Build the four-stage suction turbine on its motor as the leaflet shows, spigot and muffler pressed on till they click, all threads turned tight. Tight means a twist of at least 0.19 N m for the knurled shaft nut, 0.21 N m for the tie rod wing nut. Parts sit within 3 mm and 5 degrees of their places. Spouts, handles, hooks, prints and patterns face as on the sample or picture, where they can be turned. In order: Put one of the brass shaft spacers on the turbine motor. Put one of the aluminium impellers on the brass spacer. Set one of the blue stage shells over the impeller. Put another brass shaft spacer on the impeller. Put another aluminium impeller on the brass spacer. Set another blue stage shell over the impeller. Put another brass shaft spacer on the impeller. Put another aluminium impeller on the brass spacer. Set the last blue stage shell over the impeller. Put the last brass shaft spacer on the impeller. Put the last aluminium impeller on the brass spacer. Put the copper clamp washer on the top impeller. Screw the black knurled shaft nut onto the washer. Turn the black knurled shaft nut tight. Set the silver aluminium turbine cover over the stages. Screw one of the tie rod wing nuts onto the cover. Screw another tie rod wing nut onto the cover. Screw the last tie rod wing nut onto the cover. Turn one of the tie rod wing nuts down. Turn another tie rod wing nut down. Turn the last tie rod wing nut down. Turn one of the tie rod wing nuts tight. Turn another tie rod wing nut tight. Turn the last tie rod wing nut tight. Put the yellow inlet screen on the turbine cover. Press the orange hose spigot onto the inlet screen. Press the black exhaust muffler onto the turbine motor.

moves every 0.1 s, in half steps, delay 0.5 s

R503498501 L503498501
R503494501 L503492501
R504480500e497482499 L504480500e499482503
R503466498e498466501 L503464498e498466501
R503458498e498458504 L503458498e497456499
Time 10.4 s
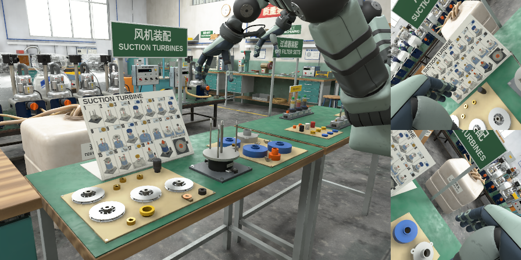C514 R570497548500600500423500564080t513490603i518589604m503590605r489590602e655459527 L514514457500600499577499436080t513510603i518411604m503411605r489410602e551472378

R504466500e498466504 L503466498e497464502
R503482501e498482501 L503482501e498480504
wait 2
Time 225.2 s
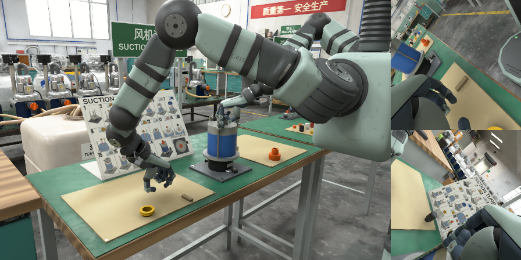C514 R522555484470595504405470511000t518537567i515538603m505537562r492534556e606472513 L477587426501600500425501434015t514480590i514441592m506463563r492466555e492484390

R502500524
R510498525i499502501
R519500526
R526500525
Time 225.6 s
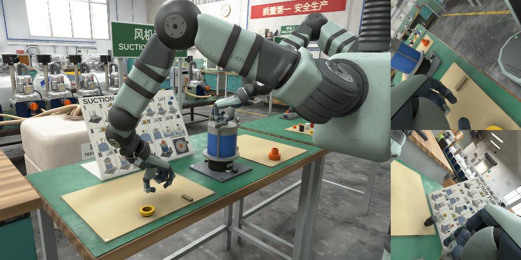C514 R517555483470595503405470510000t518537567i515539604m505537562r492534556e602473511 L477588425501600500425501434015t514480590i514441592m506463563r492466555e492484390

R528500515
R531500506
R527500495i500499500
R524500488
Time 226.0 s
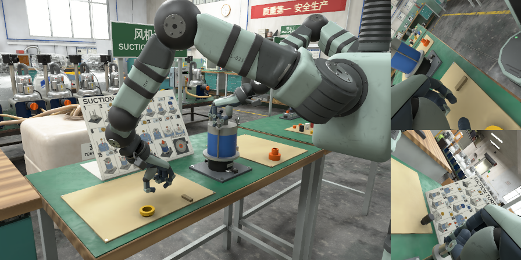C514 R516555487470595504405470510000t518537567i514542605m505537562r492534556e604474512 L477588425501600500425501434015t514480590i514441592m506463563r492466555e492484390

R516500482i500498499
R509498477
R500498472500500500500
R491498471i500497499
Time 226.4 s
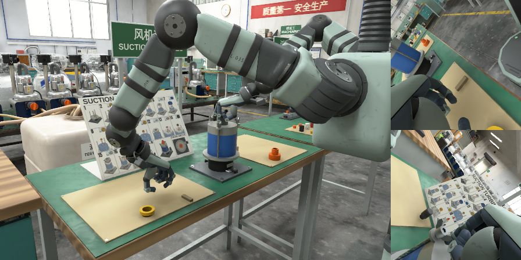C514 R521555490470595504405470511000t518537567i514542605m505537562r492534556e609473515 L477588426501600500425501434015t514480590i514441592m506463563r492466555e492484390

R483498473i500498500
R476498478e474508491
R473500486i500499500
R475500498i500502501
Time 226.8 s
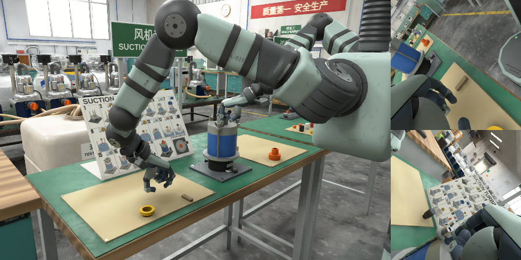C514 R523555487470595504405470511000t518537567i514542605m505537562r492534556e609472514 L477587426501600500425501434015t514480590i514441592m506463563r492466555e492484390

R482498510i499503501
R488498517i499505502
R498498523i499503501
R506500526i499503501
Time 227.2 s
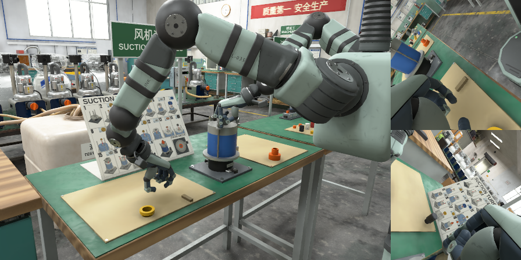C514 R520555483470595504405470511000t518537567i515537603m505537562r492534556e604472511 L477587425501600500425501434015t514480590i514441592m506463563r492466555e492484390

R515500527i499504501
R520500525
R525498518
R530498511i500501500
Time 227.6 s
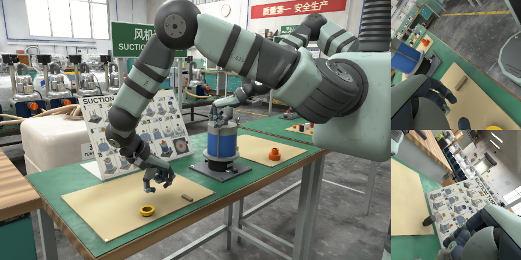C514 R516555484470595504405470510000t518537567i515538604m505537562r492534556e602473511 L477588425501600500425501434015t514480590i514441592m506463563r492466555e492484390

R530498501i500499500
R525498492
R518500485
R512500477
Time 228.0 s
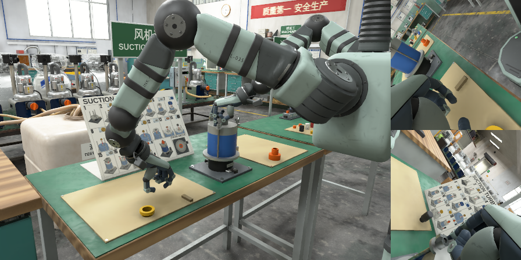C514 R518555489470595504405470511000t518537567i514543605m505537562r492534556e606474514 L477588425501600500425501434015t514480590i514441592m506463563r492466555e492484390

R504500473i501495498
R494500471i501495498
R486500467i501496498
R477500467i499500500
